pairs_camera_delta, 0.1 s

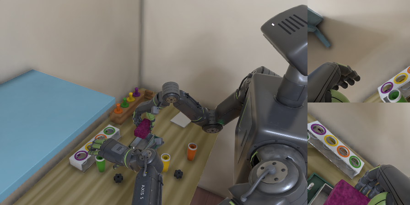R -43 100 1023, -4 81 58, -91 -27 33, 48, tips 15 14 125, 21 77 126, 4 77 126, -13 77 122, -28 90 109. L -169 192 835, -48 51 71, 69 72 -4, 82, tips 15 2 125, 21 -95 126, 4 -96 126, -13 -96 122, -27 -94 107. Base. Camera 817, 5 -82 -58

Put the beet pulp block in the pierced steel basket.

R: position x=-8 y=+27 z=+10 rotation rx=-0.1 ry=-0.1 rz=+0.2 grip=-15 thumb thumb_x=+0 thumb_y=+12 thumb_z=-1 index index_x=+0 index_y=-6 index_z=+0 middle middle_x=+0 middle_y=-3 middle_z=+0 ring ring_x=+0 ring_y=-1 ring_z=+0 little little_x=+0 little_y=-1 little_z=+0 | L: position x=+0 y=+0 z=+0 rotation rx=+0.0 ry=-0.1 rz=+0.0 grip=+1 thumb thumb_x=+0 thumb_y=+1 thumb_z=+0 index index_x=+0 index_y=+0 index_z=+0 middle middle_x=+0 middle_y=-1 middle_z=+0 ring ring_x=+0 ring_y=-1 ring_z=+0 little little_x=+0 little_y=-2 little_z=-2 | base forward=+0 left=+0 turn_left=+0.0
